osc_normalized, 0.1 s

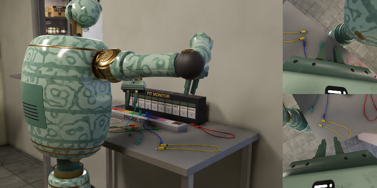R 369 -358 1087, 6 28 -96, 98 -21 0, 25. L 296 -77 996, -44 -25 -86, -48 88 -1, 23. Base. Camera -692 -1139 1311, 69 70 -18, 71 -71 0

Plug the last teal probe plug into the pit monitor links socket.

[0.001, -0.003, -0.001, 0.000, 0.000, 0.000, 0.54, 0.001, -0.003, 0.000, 0.000, 0.000, 0.000, 0.58, 0.019, -0.091, 0.012]
